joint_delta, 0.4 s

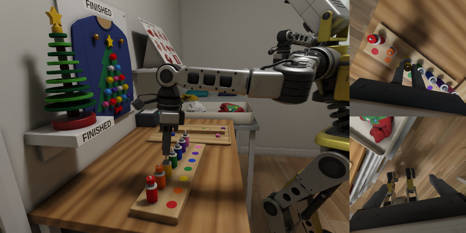R joints 115 48 -87 127 -63 97 -99, 306 -151 245, 0 0 -100, 0 -100 0, 110. L joints 104 114 -95 76 -100 90 -157, 173 717 113, 6 10 -99, 88 -48 0, 20. Torso joints 383. Base. Camera -279 989 356, 80 -54 -27, -58 -82 -5

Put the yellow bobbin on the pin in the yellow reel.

L499501494500501492500490 B500500500
